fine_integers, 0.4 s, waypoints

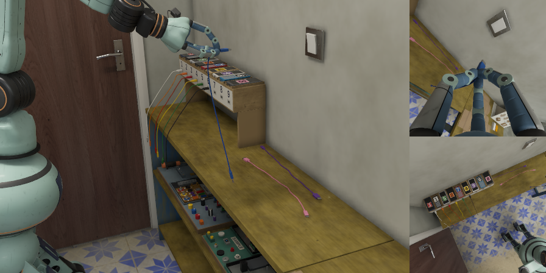R 502 -239 1212, 88 -14 -45, 8 -90 43, 0, tips 0 -7 148, 6 3 146, -7 5 148. Base. Camera -39 -1361 1460, 38 85 -37, 90 -43 -5
50200,-23851,121161,23879,4166,14069,0,0,-710,14753,573,281,14632,-694,545,14778,0,0,0

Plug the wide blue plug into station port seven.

50244,-23986,121109,23895,4159,14066,0,0,42,14355,-123,-64,14263,230,-167,14252,-2456,3073,0
